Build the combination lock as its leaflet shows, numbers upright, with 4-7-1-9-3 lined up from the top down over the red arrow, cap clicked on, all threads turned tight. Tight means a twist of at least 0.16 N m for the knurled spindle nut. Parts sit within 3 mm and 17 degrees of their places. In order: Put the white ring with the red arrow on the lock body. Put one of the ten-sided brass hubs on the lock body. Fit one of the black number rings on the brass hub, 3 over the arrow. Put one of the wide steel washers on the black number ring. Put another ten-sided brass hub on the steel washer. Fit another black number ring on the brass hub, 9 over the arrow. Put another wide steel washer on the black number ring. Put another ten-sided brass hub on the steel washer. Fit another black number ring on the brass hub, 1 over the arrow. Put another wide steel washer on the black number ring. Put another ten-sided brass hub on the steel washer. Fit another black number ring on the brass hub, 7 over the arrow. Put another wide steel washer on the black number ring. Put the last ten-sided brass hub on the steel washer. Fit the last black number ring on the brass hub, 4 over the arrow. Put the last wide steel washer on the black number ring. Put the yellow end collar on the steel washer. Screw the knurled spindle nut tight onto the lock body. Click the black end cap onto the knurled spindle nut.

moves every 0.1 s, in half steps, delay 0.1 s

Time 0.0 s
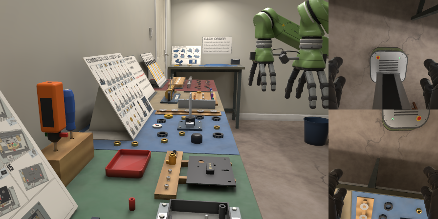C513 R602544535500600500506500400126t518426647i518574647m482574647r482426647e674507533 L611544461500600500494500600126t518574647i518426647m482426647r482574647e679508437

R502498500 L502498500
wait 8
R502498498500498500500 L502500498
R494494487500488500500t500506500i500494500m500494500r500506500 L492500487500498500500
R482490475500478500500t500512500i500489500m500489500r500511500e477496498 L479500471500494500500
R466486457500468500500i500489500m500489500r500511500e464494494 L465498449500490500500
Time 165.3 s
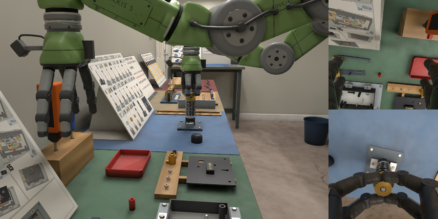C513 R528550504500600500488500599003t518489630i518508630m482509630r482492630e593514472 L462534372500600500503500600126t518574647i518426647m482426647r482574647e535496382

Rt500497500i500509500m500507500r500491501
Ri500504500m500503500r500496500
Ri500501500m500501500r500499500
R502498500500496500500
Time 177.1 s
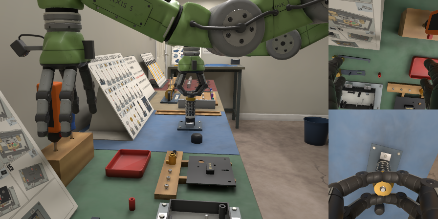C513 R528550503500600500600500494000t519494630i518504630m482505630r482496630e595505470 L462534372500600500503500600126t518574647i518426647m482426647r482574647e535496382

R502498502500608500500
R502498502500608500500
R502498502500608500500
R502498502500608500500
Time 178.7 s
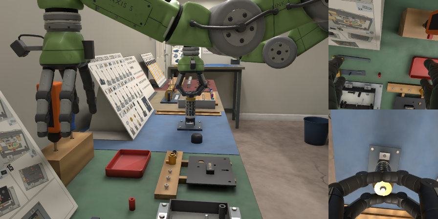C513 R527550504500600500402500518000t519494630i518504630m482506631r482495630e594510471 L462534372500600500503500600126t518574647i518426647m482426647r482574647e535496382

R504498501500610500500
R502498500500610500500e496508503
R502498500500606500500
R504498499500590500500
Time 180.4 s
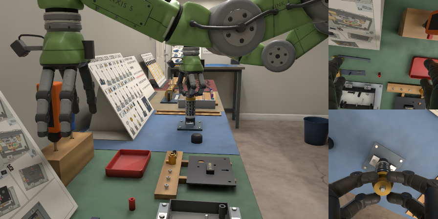C513 R527550504500600500442500582012t519486631i518514631m482514631r482486631e593511471 L462534372500600500503500600126t518574647i518426647m482426647r482574647e535496382

R502498500500394500500
R504498499500394500500
R502500500500394500500
R502500500500394500500
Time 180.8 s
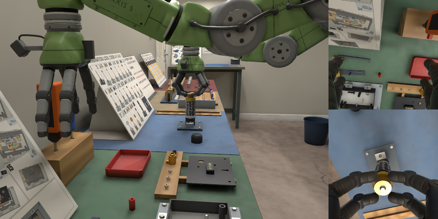C513 R528550504500600500401500516013t519485631i518514630m482515631r482485630e594507471 L462534372500600500503500600126t518574647i518426647m482426647r482574647e535496382

R502498500498394500500
R502498500498396500500
R502500500500394500500
R502500500500394500500
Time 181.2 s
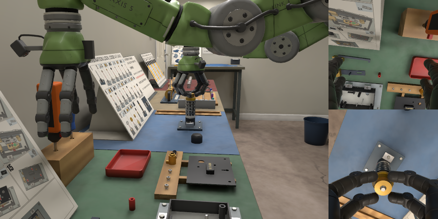C513 R527550504500600500419500441013t519485631i518514630m482514631r482485630e595504470 L462534372500600500503500600126t518574647i518426647m482426647r482574647e535496382

R502498500500394500500
R504498499500394500500
R502498500500394502500e502496500
R502500500500396502500
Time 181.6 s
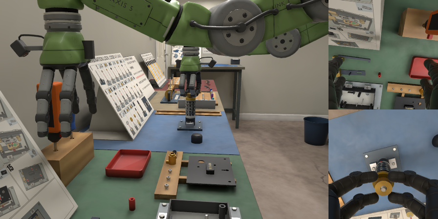C513 R528550504500600500486500401013t519485631i518514630m482514631r482485630e596501470 L462534372500600500503500600126t518574647i518426647m482426647r482574647e535496382

R502498500500396500500e498504500 Le500498500
R502498500500394500500
R502500500500394500500
R502498500500394500500
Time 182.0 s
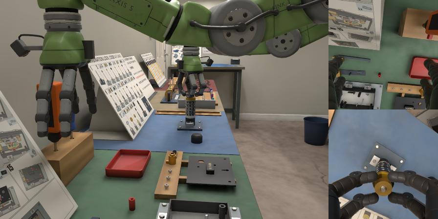C513 R527550504500600500561500421013t519485631i518514630m482514631r482485630e596500470 L462534372500600500503500600126t518574647i518426647m482426647r482574647e535496382

R504498499500394500500
R502498500500394500500
R502500500500396500500
R502500500500394502500
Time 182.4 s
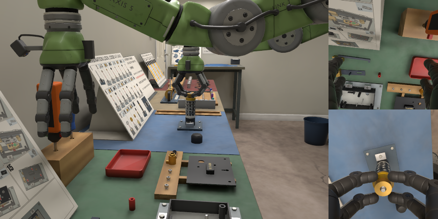C513 R527550504501600500599499488013t519485631i518514630m482514631r482485630e596496470 L462534372500600500503500600126t518574647i518426647m482426647r482574647e535496382

R502500500500394502500
R502498500500394500500
R504498499500396500500t500503500i500497500m500497500r500502500
R504500499500396500500t500506500i500495500m500495500r500505500
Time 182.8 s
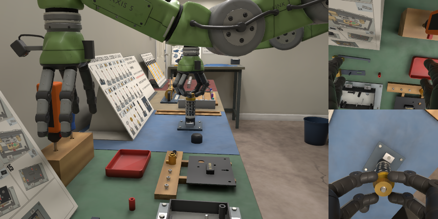C513 R527550504500600500578500562013t519486631i518514630m482514631r482485630e597496470 L462534372500600500503500600126t518574647i518426647m482426647r482574647e535496382

R502500500500398500500m500495500
R502498500500410500500t500504500i500495500m500494500r500505500
R502498500498434500500t500503500i500495500m500494500r500505500
R502500500498480500500t500503500i500495500m500495499r500505500
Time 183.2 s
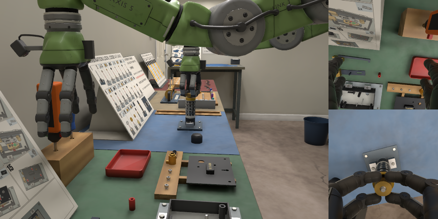C513 R528550504500600500520500598001t519492631i518509631m482509631r482490630e597496470 L462534372500600500503500600126t518574647i518426647m482426647r482574647e535496382

R502500500500524500500t500504500i500496500r500505500
R502498500500560500500t500501498i500497498m500496497r500503498
R502498500500584500500t500505497i500492495m500491495r500507496
R502500502500598500500t500507494i500488492m500486492r500511493
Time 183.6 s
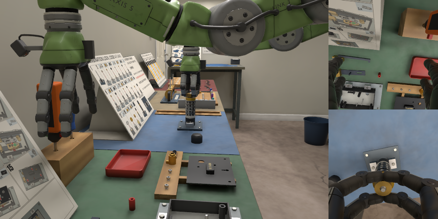C513 R528550504500600500543500590000t519493631i518506631m482506631r482494630e596498470 L462534372500600500503500600126t518574647i518426647m482426647r482574647e535496382

R502500500502606500500t500508495i500487492m500486492r500512493
R502498500502608500500
R502498500500610500500
R502498500500610500500
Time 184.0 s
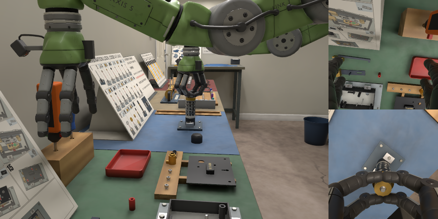C513 R528550504500600500594500533000t519494630i518505630m482505630r482494630e596503470 L462534372500600500503500600126t518574647i518426647m482426647r482574647e535496382

R500498500500610500500
R500498500500610500500
R502498502500610500500
R502498502500610500500
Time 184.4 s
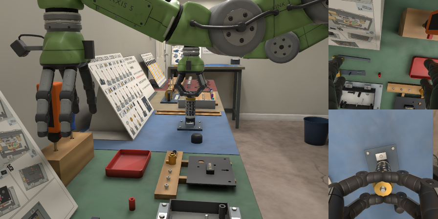C513 R528550503500600500588500453000t519494630i518505630m482505631r482494630e595507471 L462534372500600500503500600126t518574647i518426647m482426647r482574647e535496382

R502498502500610500500
R502498502500610500500e496508503
R502498502500610500500
R502498502500610500500e498500500
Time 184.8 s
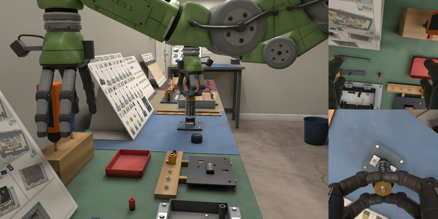C513 R528550503500600500525500403000t519494630i518505630m482505631r482494630e594510471 L462534372500600500503500600126t518574647i518426647m482426647r482574647e535496382

R502498502500610500500e498494500
R502498502500610500500e498496500
R502498502500610500500e498500500
R502498502500610500500e498500500
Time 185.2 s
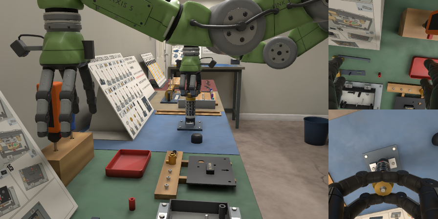C513 R527550503500600500446500416000t519494630i518505630m482505631r482494630e594510471 L462534372500600500503500600126t518574647i518426647m482426647r482574647e535496382

R502498502500610500500e498498500
R502498502500610500500e498498500
R502498502500610500500e498500500
R504498501500610500500e500500500
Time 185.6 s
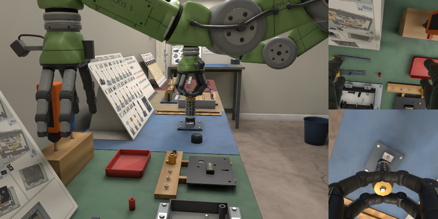C513 R527550504500600500402500482000t519494630i518505630m482505631r482494630e594510471 L462534372500600500503500600126t518574647i518426647m482426647r482574647e535496382

R504498499500610500500e502498500
R502498500500610502500e500498500
R502498500500610502500
R504496499500610500500
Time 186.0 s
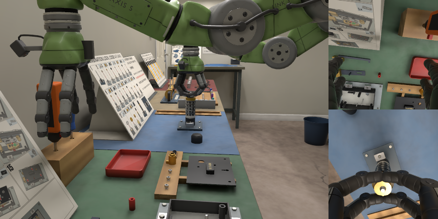C513 R527550504500600500420500560000t519494630i518505630m482505631r482494630e594511471 L462534372500600500503500600126t518574647i518426647m482426647r482574647e535496382

R502498500500606500500
R502498500500590500500
R502496500500570502500
R502498500500540502500
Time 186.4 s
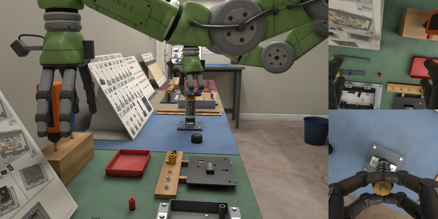C513 R528550504500600500480500598000t519494630i518505630m482505631r482494630e593514472 L462534372500600500503500600126t518574647i518426647m482426647r482574647e535496382

Rt499507496i500490494m500489493r500510494
Rt499505496i500492495m500490494r500508495
hold
Rt500505496i500492495m500491494
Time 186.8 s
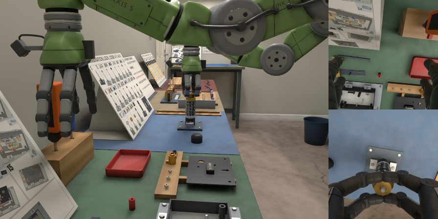C513 R528550504500600500492500600000t518493630i518505630m482505631r482494630e593515472 L462534372500600500503500600126t518574647i518426647m482426647r482574647e535496382

Rt500500498i500498497m500497496r500502497
Rt500490500i500510500m500510499r500491500
Rt500484501i500518501m500518500r500483501
Rt500484501i500519501m500518501r500483501
hold
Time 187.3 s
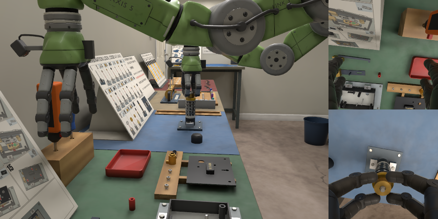C513 R527550504500600500491500600023t518479631i518518631m482519630r482481631e593515472 L462534372500600500503500600126t518574647i518426647m482426647r482574647e535496382

Rt500497500i500506500
hold
hold
hold
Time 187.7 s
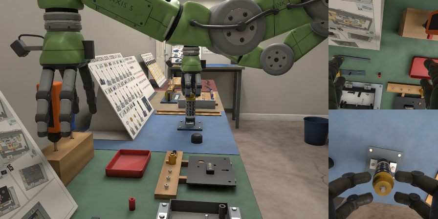C513 R527550504500600500491500600032t518476631i518524631m482524631r482476630e593515472 L462534372500600500503500600126t518574647i518426647m482426647r482574647e535496382

R502500500500496500500e500492500
R502500500500474500500
R504498499500446500500
R504498501500420500500
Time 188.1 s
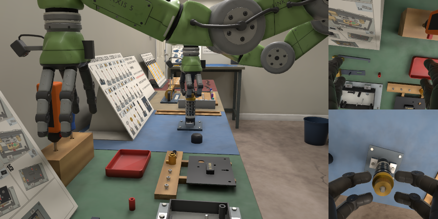C513 R528550504500600500472500596032t518476631i518524631m482524631r482476630e593513471 L462534372500600500503500600126t518574647i518426647m482426647r482574647e535496382

R504500501500402500500
R505500503500394500500
R505498507500394500500
R502498512500394500500
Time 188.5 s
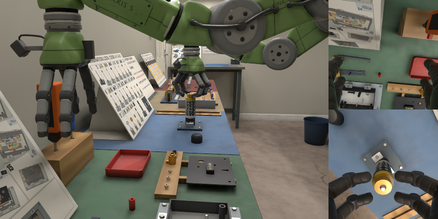C513 R528550505500600500413500549032t518476631i518524631m482524631r482476630e594510471 L462534372500600500503500600126t518574647i518426647m482426647r482574647e535496382

R498500514500394500500
R492498515500392500500
R488498514500392500500
R487500504500394500500
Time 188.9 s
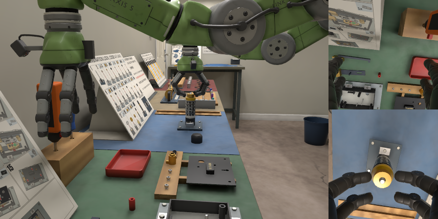C513 R526550508500600500404500471032t518476631i518524631m482524631r482476630e592506472 L462534372500600500503500600126t518574647i518426647m482426647r482574647e535496382

R489500494500394500500
R490498488500392500500
R492498487500394502500
R495498485498394502500
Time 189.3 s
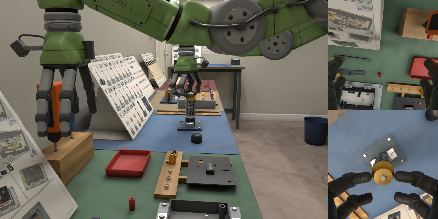C513 R523550506500600500454500411032t518476631i518524631m482524631r482476630e591502472 L462534372500600500503500600126t518574647i518426647m482426647r482574647e535495382

R497498482500396500500
R502500486500412500500
R502500489500432500500t500504500i500497500m500497500r500503500
R503498493500462500500t500506500i500495500m500495500r500505500
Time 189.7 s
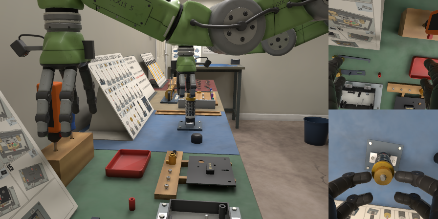C513 R523550503500600500518500402031t518477631i518524631m482524631r482476630e592500471 L462534372500600500503500600126t518574647i518426647m482426647r482574647e535495382

R502498498500486500500m500495500
Ri500495500m500495500r500505500
Rt500497499i500499500m500495500r500505500
Rm500495500r500505500
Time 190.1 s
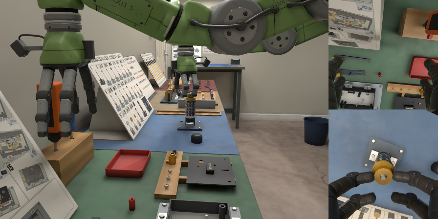C513 R523550502500600500525500403023t518481631i518520631m482518631r482482630e592499471 L462534372500600500503500600126t518574647i518426647m482426647r482574647e535495382

Rm500495500r500505500
Rt500499500i500500499m500495500r500505500
Rm500495500r500505500
Rm500495500r500505500
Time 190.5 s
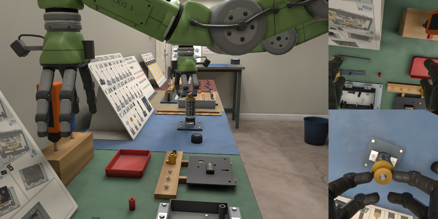C513 R523550502500600500524500403027t518478630i518521631m482512631r482488630e592499471 L462534372500600500503500600126t518574647i518426647m482426647r482574647e535496382

Rm500495500r500505500
Rm500495500r500505500
Rm500495500r500505500
Rt500506498i500495498m500495497r500504497
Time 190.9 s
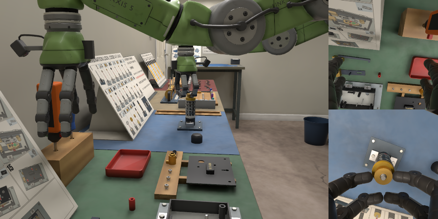C513 R523550502500600500524500403027t518478630i518521630m482507631r482493631e592499471 L462534372500600500503500600126t518574647i518426647m482426647r482574647e535495382

Rt500514494i500483491m500486489r500514489
Rt500519490i500474484m500477480r500522481
Rt500518489i500473482m500476479r500524480
Rt501519489i500471482m500475480r500525481
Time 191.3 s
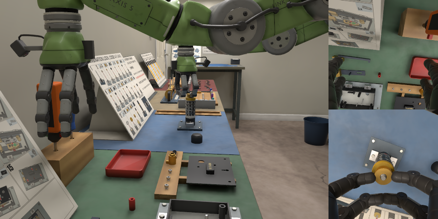C513 R523550503500600500524500403020t517483629i518519629m482505628r482495628e592499471 L462534372500600500503500600126t518574647i518426647m482426647r482574647e535496382

R502498500500504500500
R502498502500520500500i500471481
R505500505500540500500
R506500511500564500500
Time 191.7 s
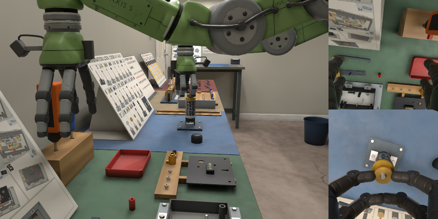C513 R522550503500600500510500400020t520483630i518519630m482505629r482495629e592500471 L462534372500600500503500600126t518574647i518426647m482426647r482574647e535496382

R508500513500584500500
R511500514500596500500
R512500514500602500500t498520487r500525480
R516500512500604500500
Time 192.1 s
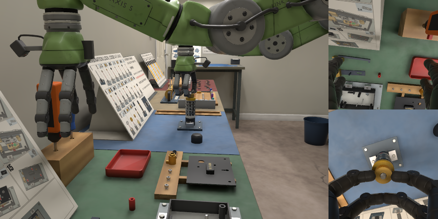C513 R523550506500600501445501417020t520483630i518519630m482505629r482495629e591504473 L462534372500600500503500600126t518574647i518426647m482426647r482574647e535495382

R516500510500602500500
R515500508500602500500
R517500505500602502500
R517500503500602502500
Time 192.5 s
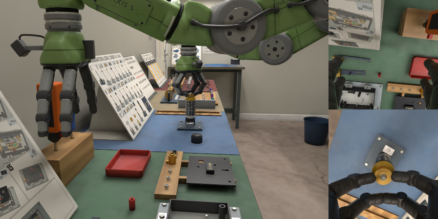C513 R527550508500600500402500478020t517483630i518519630m482505629r482495629e592508473 L462534372500600500503500600126t518574647i518426647m482426647r482574647e535496382

R516500501500600500500
R516500497500600500500
R515500493500600500500
R513500492500596500500
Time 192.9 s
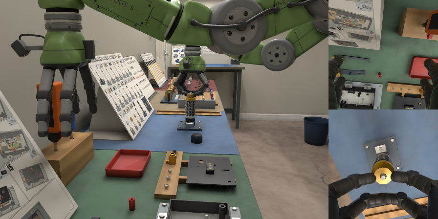C513 R530550508500600500414500550019t517483631i518518630m482505629r482495629e594513472 L462534373500600500503500600126t518574647i518426647m482426647r482574647e535496382

R511500490500586500500
R509500492500568500500
R503500491500546500500
R499500494500524498500
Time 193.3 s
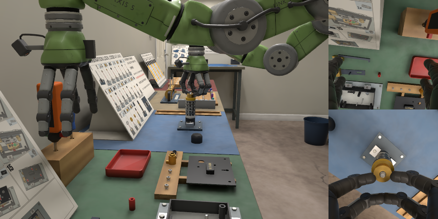C513 R533550507499600500448500586018t516483631i518517630m482505629r482495629e595515471 L463534373500600500503500600126t518574647i518426647m482426647r482574647e535496382

R495500495
Re507476495
Rt502520485i500473482
Rt502517488i500479487m500480485r500520485
Rt501506497i500492497m500492496r500508496
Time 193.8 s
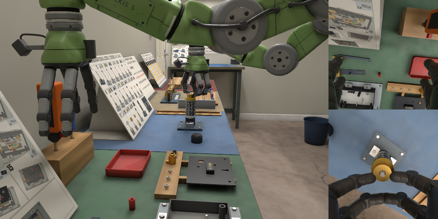C513 R533550507500600500451500587018t517483631i518517630m482505629r482495629e595515471 L463534373500600500503500600126t518574647i518426647m482426647r482574647e535496382

Rt499499500i500499500m500500501r500500501
Rt499498500i500501500m500501500r500499500
Rt500497500i500502500m500501499r500498499
Ri500503500m500502499r500498499
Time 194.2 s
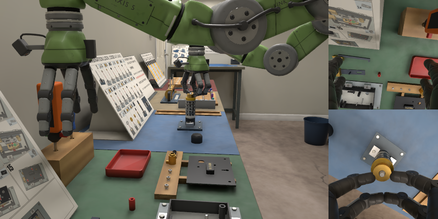C513 R532550506500600499452501588022t516480632i518518631m482507631r482493630e595515471 L463534373500600500503500600126t518574647i518426647m482426647r482574647e535496382

Rt500496499i500506499m500507499r500493499
Rt500492501i500508500m500515501r500485501
Rt501494499i500505500m500514501
Rt501499499i500501500
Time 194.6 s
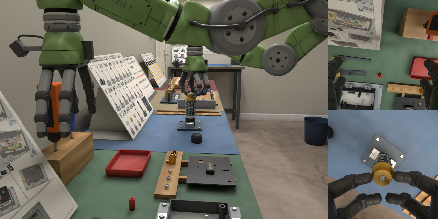C513 R531550506500600500452500588034t517474632i518525630m482516630r482484630e595515471 L462534372500600500503500600126t518574647i518426647m482426647r482574647e535495382

Rt501503498i500498500
Rt501504500r500498500
hold
hold
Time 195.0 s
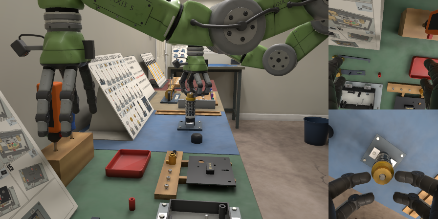C513 R532550506500600500452500588031t518476631i518524630m482523631r482478630e595515471 L462534372500600500503500600126t518574647i518426647m482426647r482574647e535495382

R502496500
R504484497
R502472489500498502500
R502478461500488500500
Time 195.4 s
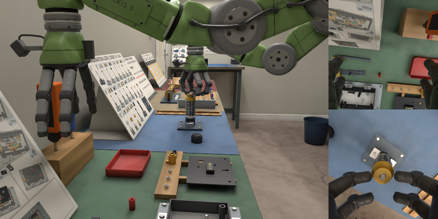C513 R532548506500600500452500587030t519477631i518523630m482523631r482477630e595513471 L462534373500600500503500600126t518574647i518426647m482426647r482574647e535495382

R499490431500476500500
R496508415500462500500
R495524412500452500500
R498536413500446500500
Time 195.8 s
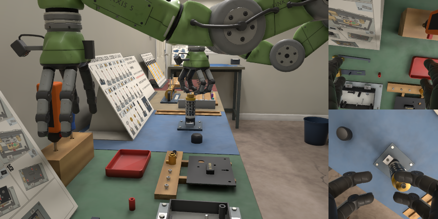C513 R531547491500600501434500575030t519477631i518523630m482523631r482477630e600513467 L462534372500600500503500600126t518574647i518426647m482426647r482574647e535495382

R498540415498442500500
R499546419498440500500
R497550423498438500500
R497550432498444500500
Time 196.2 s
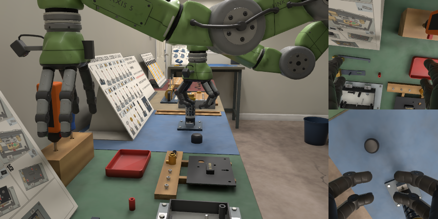C513 R530557473500600501408500540030t519477631i518523630m482523631r482477630e603519465 L462534372500600500503500600126t518574647i518426647m482426647r482574647e535495382

R499548443498450500500
R500538464498460500500
R501528482498472500500
R503514491498486502500
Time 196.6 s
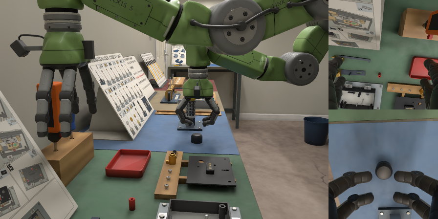C513 R530566462501600501400501506030t519477631i518523630m482523631r482477630e604522465 L462534372500600500503500600126t518574647i518426647m482426647r482574647e535496382

hold
hold
hold
R500512502
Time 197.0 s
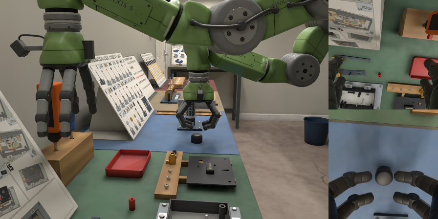C513 R530567461500600500400500502030t519477631i518523630m482523631r482477630e605522465 L462534372500600500503500600126t518574647i518426647m482426647r482574647e535496382

R501526504
R501532504
R502530502500500500500
R502528500
